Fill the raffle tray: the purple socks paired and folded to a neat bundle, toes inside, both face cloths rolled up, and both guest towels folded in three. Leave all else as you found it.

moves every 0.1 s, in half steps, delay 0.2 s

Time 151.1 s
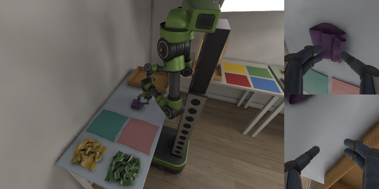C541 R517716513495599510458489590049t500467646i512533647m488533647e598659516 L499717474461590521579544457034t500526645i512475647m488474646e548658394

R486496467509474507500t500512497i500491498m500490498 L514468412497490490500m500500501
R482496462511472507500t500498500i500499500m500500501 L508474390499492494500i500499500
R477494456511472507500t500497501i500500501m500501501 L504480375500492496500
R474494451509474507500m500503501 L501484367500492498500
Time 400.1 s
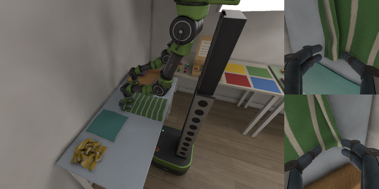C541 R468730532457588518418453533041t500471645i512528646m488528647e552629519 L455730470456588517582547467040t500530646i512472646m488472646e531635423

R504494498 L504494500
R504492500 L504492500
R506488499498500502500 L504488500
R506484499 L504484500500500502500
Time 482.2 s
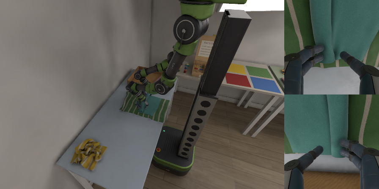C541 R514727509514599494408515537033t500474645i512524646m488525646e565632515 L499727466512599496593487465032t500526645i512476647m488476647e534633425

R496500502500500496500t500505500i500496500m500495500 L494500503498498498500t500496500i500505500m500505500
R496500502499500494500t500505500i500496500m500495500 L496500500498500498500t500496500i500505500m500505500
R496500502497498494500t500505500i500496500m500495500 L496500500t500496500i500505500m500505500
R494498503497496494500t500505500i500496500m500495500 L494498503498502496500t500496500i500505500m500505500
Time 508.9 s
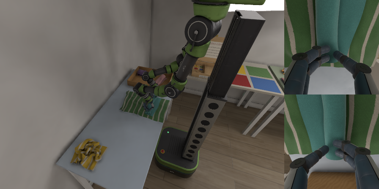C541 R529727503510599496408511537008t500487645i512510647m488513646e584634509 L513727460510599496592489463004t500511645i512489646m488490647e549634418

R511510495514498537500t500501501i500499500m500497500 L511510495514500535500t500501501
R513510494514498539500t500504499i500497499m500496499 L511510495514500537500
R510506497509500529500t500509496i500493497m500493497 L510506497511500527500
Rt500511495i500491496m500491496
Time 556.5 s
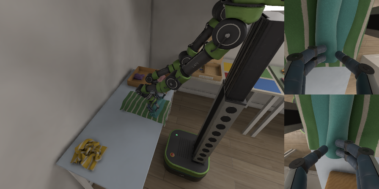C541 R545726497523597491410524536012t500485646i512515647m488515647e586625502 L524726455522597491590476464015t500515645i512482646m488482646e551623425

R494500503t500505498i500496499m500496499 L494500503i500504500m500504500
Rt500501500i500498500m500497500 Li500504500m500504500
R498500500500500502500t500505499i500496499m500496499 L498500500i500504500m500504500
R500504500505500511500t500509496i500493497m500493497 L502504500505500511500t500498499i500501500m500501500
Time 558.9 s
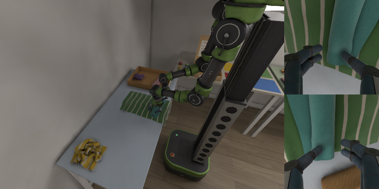C541 R543728498469594513412467535043t500469645i512529647m488529646e624636498 L523728456469594512588533465045t500533645i512471647m488471647e583636402

hold
R498498502t500498501 L496496500t500496501
R498496500t500500501 L498496500
R498496500t500501501 L498494500
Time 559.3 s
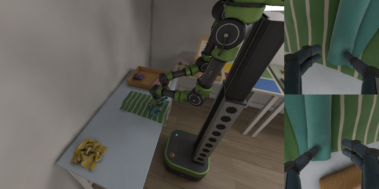C541 R542728498469594513413466535049t500464645i512530646m488530647e624636498 L521728457469594513587534465045t500533645i512470647m488470647e583636402

R494498501498500498500t500502501 L496496502500500498500t500499500
R494498503497500494500t500503500 L494498503497500494500
R494500503495500489500t500503500 L494500503495500489500
R496502502494500485500t500503500 L496502500494500483500
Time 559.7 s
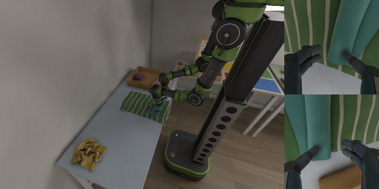C541 R541727498470595512412467535047t500465646i512530646m488530647e623636498 L521727457470594512588533465044t500531646i512470647m488470647e582636403

R498504500492500481500t500503500 L498502500492500479500
R498504500491500477500 L500502500491500477500
R500506500489500471500t500502500 L500504500489500473500
R500508500486500465500 L500508500486500465500
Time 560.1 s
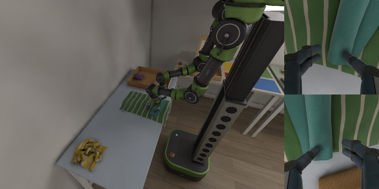C541 R541728498480598508409479536044t500469646i512530646m488530647e615635499 L520728457480598508591521464044t500531646i512470647m488470647e576635408

R502510500485500459500 L500512500483500460500
R502512498485500459500 L502512500483500460500
R504512500486500463500 L504512500486500465500
R504512498486500469500t500499500 L504510500491498473500
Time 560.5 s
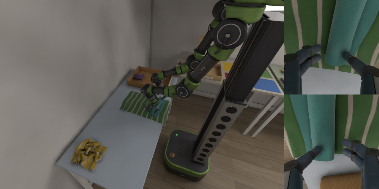C541 R541730498502600499407502537043t500470646i512530646m488530647e598631500 L521730457502600499593498463044t500531646i512470647m488470647e561629418

R506506497489500475500 L508506497494498481500
R508500497494500485500t500498500 L507500495497498488500
R508498499497500492500 L507496495499500494500
Rt500498500
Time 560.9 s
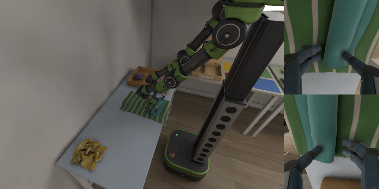C541 R541732498517598493409519536043t500470645i512530646m488530647e580621503 L521732457515599494592484464044t500531646i512470647m488470647e547619428

hold
hold
hold
hold
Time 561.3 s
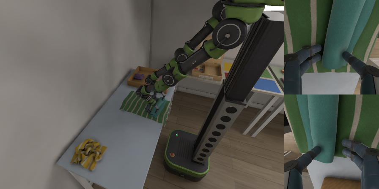C541 R542732498518598492409520536044t500469645i512530646m488530647e577620503 L522732456516599495592483464044t500531646i512470647m488470647e546619428

hold
Rt500499500 L500496498
L502494498
hold
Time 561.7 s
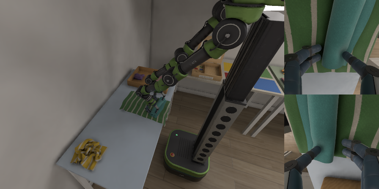C541 R542732498518598492409520536044t500469645i512530646m488530647e577620503 L522732456516599495592483464044t500531646i512470647m488470647e546619429

hold
hold
hold
R506496497t500504500i500495500m500494499 L506498497t500494500i500505500m500505500
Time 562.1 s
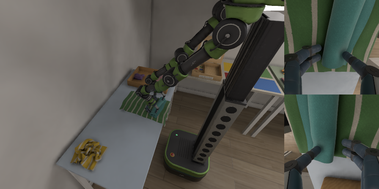C541 R542732498518598492409520536044t500469645i512530646m488530647e577620503 L521731456516599495592483464044t500531646i512470647m488470647e547619428

R510494497502500500500 L508500497498500500500
R512496497t500504500i500495500m500495500 L510500497498500498500t500494500i500505500m500505500
R512496497500500500500t500504500i500495500m500496500 L510498497t500494500i500505500m500505500
R512498497500500502500t500504500i500495500m500496500 L510496497t500494500i500505500m500505500
R512496497503500506500t500504500i500495500m500495500 L509494495498502498500t500494500i500505500m500505500
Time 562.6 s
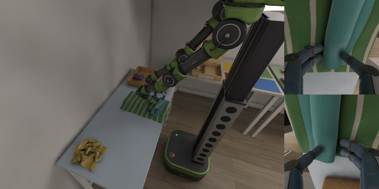C541 R543731498519598493409520536035t500473645i512525646m488525646e581622502 L522732456516598494592482464033t500525646i512475647m488475646e546619429

R513496494505500511500t500504500i500495500m500495500 L510494497496502498500t500494500i500505500m500505500
R515494494508500519500t500504500i500495500m500496500 L512494497494502499500t500494499i500505500m500505500
R517494494511500527500t500504500i500495500m500495500 L512492497492502501500t500493499i500505500m500505500
R517494494512500535500t500504501i500495500m500495500 L512490497492504501500t500493500i500506500m500506500
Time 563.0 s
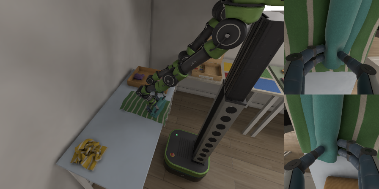C541 R545731497515599494408516537024t500478645i512519647m488520646e592628501 L523731456517598492591481464023t500519646i512480647m488479647e547619429

R515494494512500535500t500504501i500495500m500495500 L511492495490504503500t500494499i500506499m500506499
R513494494512500535500t500504500i500494500m500495500 L509494495490504503500t500498499i500507499m500507499
R511496495512500531500t500506500i500494500m500494500 L508494497489502505500i500506499m500507499
R511496495514500531500t500506499i500495499 L506494499489502505500i500506500m500507499
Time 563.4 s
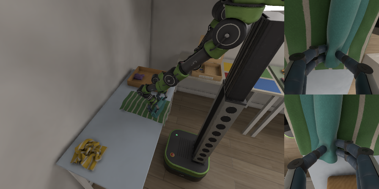C541 R547730496497600501407496537016t500482646i512515647m488515647e611634499 L525730455516598487591480463015t500516647i512484647m488482647e549620429

R509498495514500537500t500506500 L508496499483504510500t500496499i500501500m500502499
R511498495515500541500t500507497i500493497m500493497 L508496499480504514500t500489497i500505498m500506498
R510498497512500533500t500512495i500488496m500488495 L508496499481504514500t500483493i500510495m500511495
R508498497508500521500t500514493i500486494m500486494 L506496499487502512500t500481491i500513494m500514494
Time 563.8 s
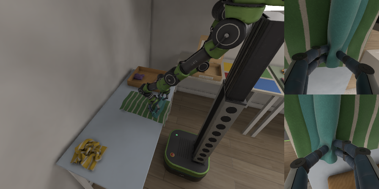C541 R548730496477597509410475536010t500486646i512512647m488514648e626636498 L525730455512597478591481463014t500518646i512487647m488485647e550620432

Ri500488495 L504498498i500512495m500514494
Rt500511495 Lt500484493m500513495
Rm500490496
hold
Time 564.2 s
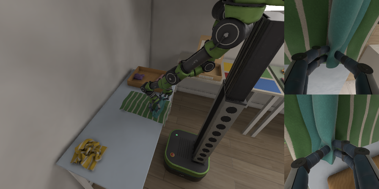C541 R549729496466593514414463534004t500489644i512510647m488510646e631636498 L526729455505596471592484463008t500513645i512488646m488487646e552620433

hold
hold
L502500498504500504500
R502498500 L504498496511500509500
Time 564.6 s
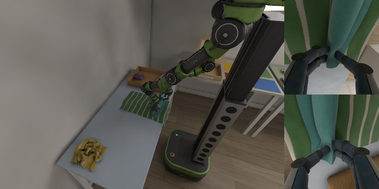C541 R548729495466593514414463534004t500489644i512510647m488510646e631636498 L526730455505596471592484463008t500513645i512488646m488487646e552620433

R502496500 L505496493520502516500
R502492500 L509490491527502521500
R500486500 L509484491531502525500
R500482500 L507480491533500524500
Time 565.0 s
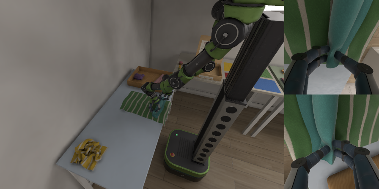C541 R548729496466593514414463534004t500489644i512510647m488510646e632636498 L526729455500598478592492462008t500513645i512488646m488487646e563629421

R498480500 L505478493533500524500
R498478500500500502500 L506476495531500525500
R498474502 L506472495529500527500
R498468504500500504500 L506468497525502527500
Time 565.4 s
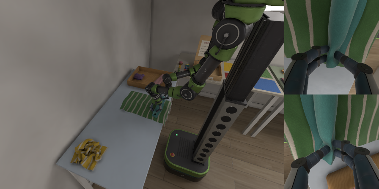C541 R548726496466593514414463534004t500489644i512510647m488510646e633636498 L527726454486599497592512462008t500512644i512488646m488487646e578635407

R499456508503500508500 L508456501519502528500
R500444514503498510500 L509444509515500526500
R500434520505500511500 L512434515513500527500
R501430528506500513500 L513428523511500527500
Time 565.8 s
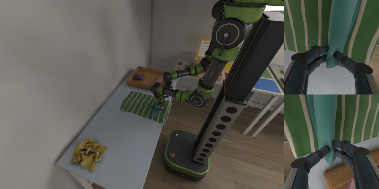C541 R547720497463592515415460534004t500489644i512510647m488510646e636636498 L527720454471595511588531464007t500512644i512487647m488487646e589636397

R504428538506500513500 L518428532509500525500
R511430547506500513500 L521428542508500521500
R519428564506500513500 L527430559508500517500
R527430581506500513500 L533430577508500515500
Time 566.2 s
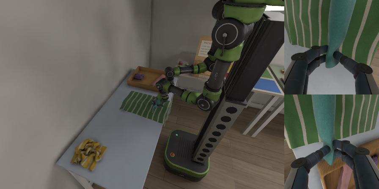C541 R547708502456588517418453533004t500489644i512510647m488510646e643636498 L529708459457589517582546467007t500511644i512487647m488486647e594636390

R535440595506500513500 L539440592506500513500
R540454602508500513500 L544454600506500513500
R540472602 L544472602
R542488600505502506500 L542486600
